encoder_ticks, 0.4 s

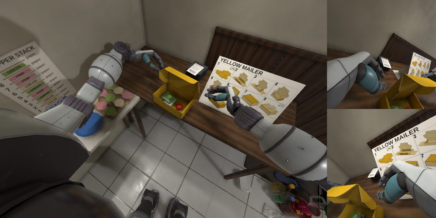R joints 44 52 -64 115 3 -31 128, 646 -59 953, 26 82 -50, 95 -31 -2, 13, tips 21 41 153, 30 74 154, 6 75 154. L joints 43 34 -16 65 100 -72 -6, 752 282 956, -27 -82 -50, -95 30 2, 13, tips 21 -41 153, 30 -75 155, 6 -75 154. Torso joints 555. Base. Camera 113 24 1521, 51 18 -84, 34 -94 0
2552,2634,1323,3351,2083,1694,3499,13,21,41,153,30,74,154,6,75,154,2535,2438,1871,2792,3187,1226,1984,13,21,-41,153,30,-75,155,6,-75,154,555,0,0,2048

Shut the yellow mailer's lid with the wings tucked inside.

2565,2605,1318,3340,2095,1667,3490,28,21,33,153,30,83,154,6,84,154,2541,2423,1860,2797,3177,1228,1997,25,21,-34,154,30,-82,155,6,-82,155,555,0,0,2048
